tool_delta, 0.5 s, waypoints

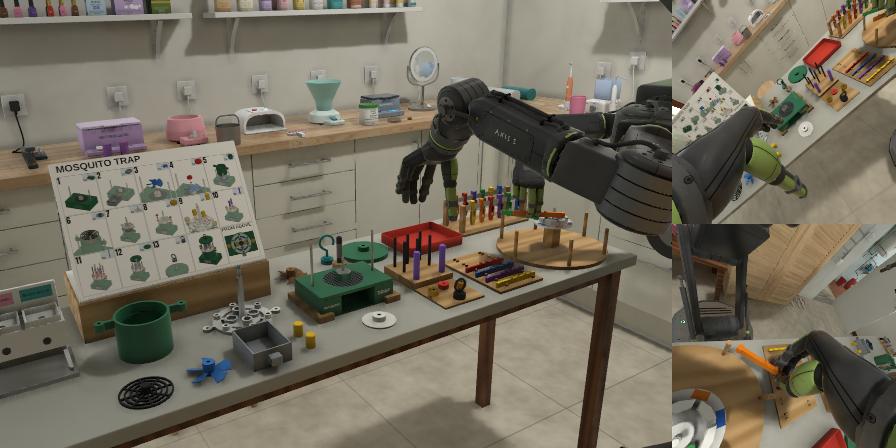R 496 507 1516, 0 100 1, -17 1 -99, 1, tips 15 39 124, 24 55 126, 6 55 126, -10 42 56, -22 41 51. L 169 336 1048, 1 100 0, 36 0 -93, 96, tips 15 12 123, 21 -106 124, 4 -106 125, -13 -107 122, -28 -104 102. Base. Camera 646, -1 33 94, 100 2 0

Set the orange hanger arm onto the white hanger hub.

R557490500500500373499t502512496i498494498m499493497r500501499l501499501 L500500500 B500500500
